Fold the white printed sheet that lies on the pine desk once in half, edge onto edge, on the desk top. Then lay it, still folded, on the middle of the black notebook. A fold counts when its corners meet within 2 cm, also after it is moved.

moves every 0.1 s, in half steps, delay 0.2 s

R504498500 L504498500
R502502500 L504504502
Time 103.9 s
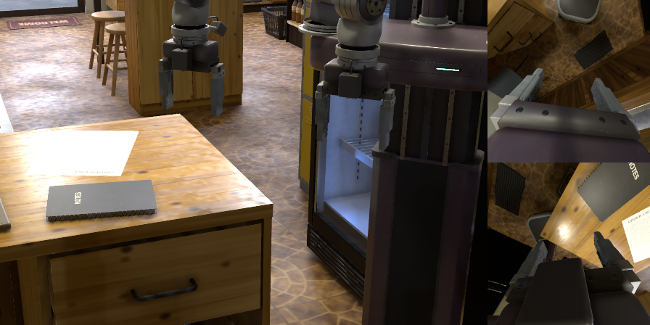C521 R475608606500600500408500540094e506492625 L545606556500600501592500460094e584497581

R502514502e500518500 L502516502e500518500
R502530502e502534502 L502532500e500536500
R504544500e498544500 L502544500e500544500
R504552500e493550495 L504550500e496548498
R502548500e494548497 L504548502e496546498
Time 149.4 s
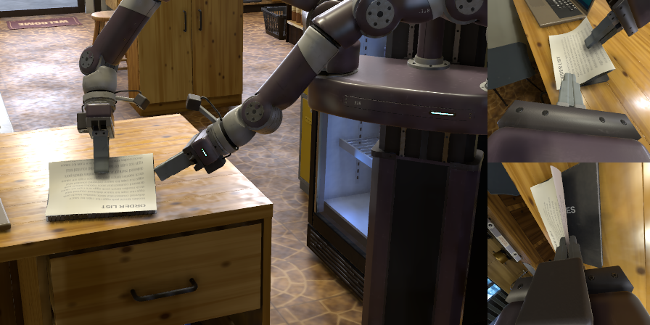C521 R429646615507583444491556582006e472548649 L456638598416553510514504599000e557564601

L464508500
hold
hold
hold
hold
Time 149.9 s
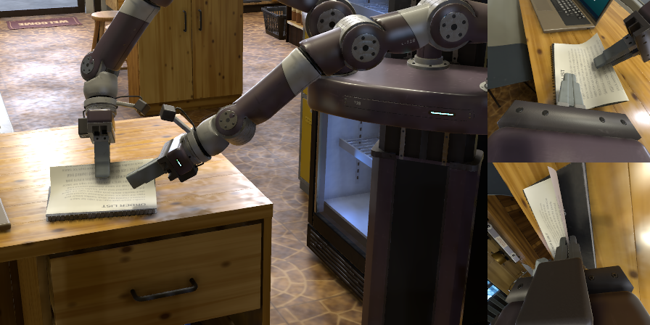C521 R428647616506583444491556582006e472549649 L446641598414550505506500600000e554574602

hold
L506496503
L508494503
hold
hold
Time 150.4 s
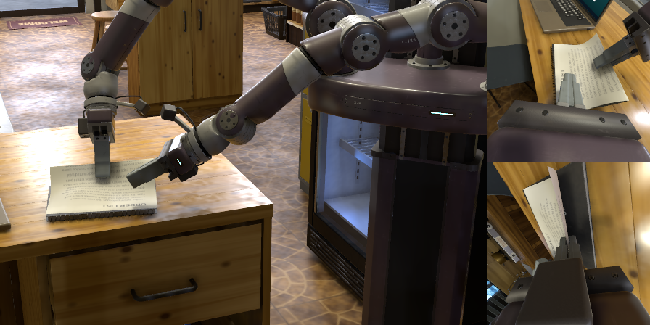C521 R428647616506583444491556582006e472549649 L446641598414550505506500600000e554574602

hold
L506520501
L506542501
L504542500
L504530500
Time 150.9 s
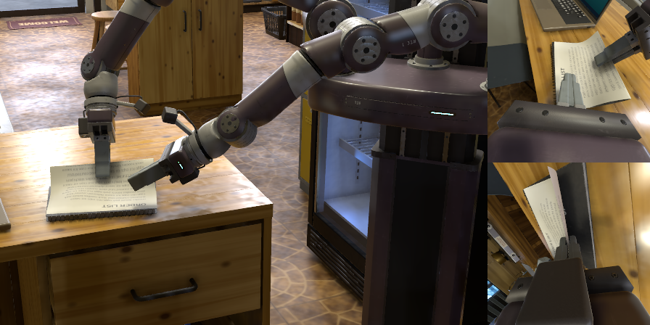C521 R428647617506583444491556582006e472549649 L446646598414550505506500600000e554578602

L504516502
hold
hold
hold
hold
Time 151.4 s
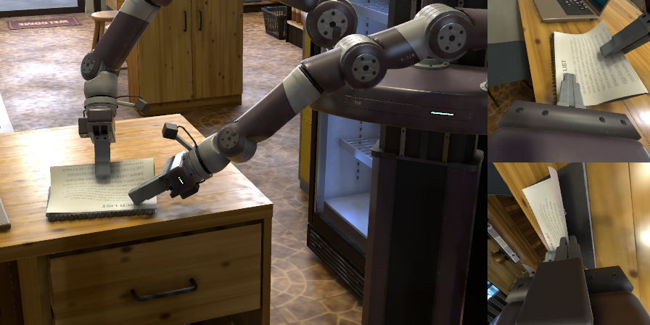C521 R428647617506583444491556582006e472549649 L446650598414550505506500600000e554583602

L504500500
L504504500
hold
hold
hold
hold
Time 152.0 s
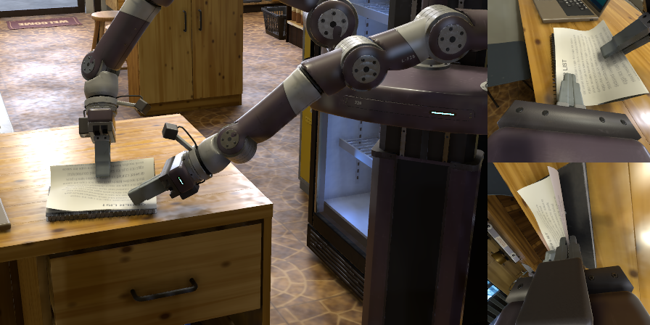C521 R429647617506583444491556582006e472549649 L446650598413550505506500600000e554584602

hold
hold
hold
R503498506500500500505
R503500512500500500515
R500498518
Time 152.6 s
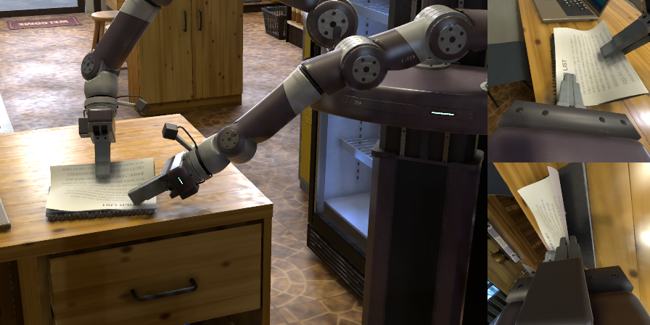C521 R429647617506583444491556582011e472549650 L446650598413549505506500600000e554584602

R499494522500498500510
R499492528
R498490536500500500509
R497486546
R496478552502500502504
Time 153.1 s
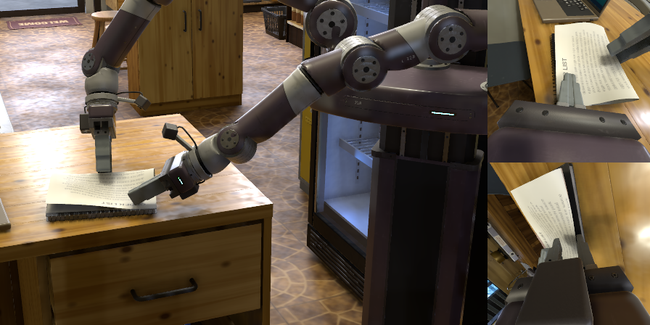C521 R428647623507583444491556582041e472549653 L446650598413549505506500600000e554584602

R498454552510500501500
R504432549518500502503
R509418545522500503500
R510418539522500503500 L508504501
R505448525514500500500
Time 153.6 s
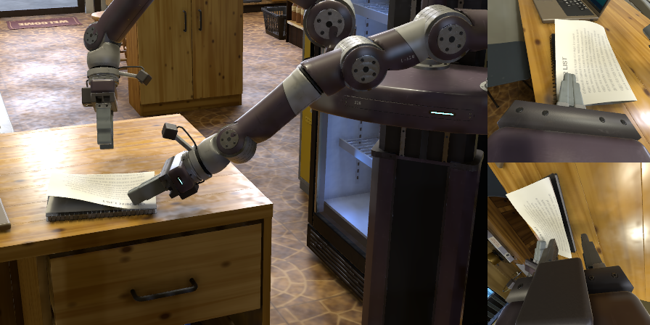C521 R428633638505589454490547588047e477536658 L446650598413549505506500600000e554584602

R503480508506498499500
hold
R502500498500500500500
R502498498
hold
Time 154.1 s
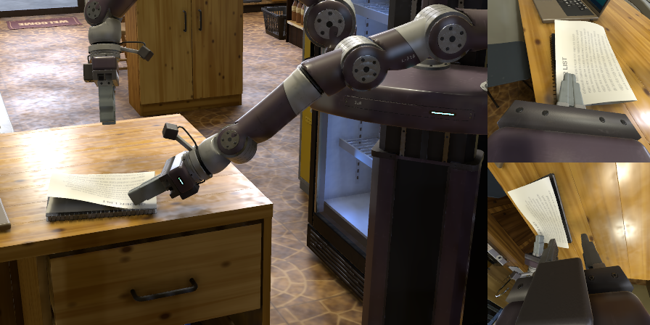C521 R428626641505591460490541591047e480531658 L446650598413549505506500600000e554584602

R502498500 L506500501
L506494501
L504488502
L504482502
L508480501
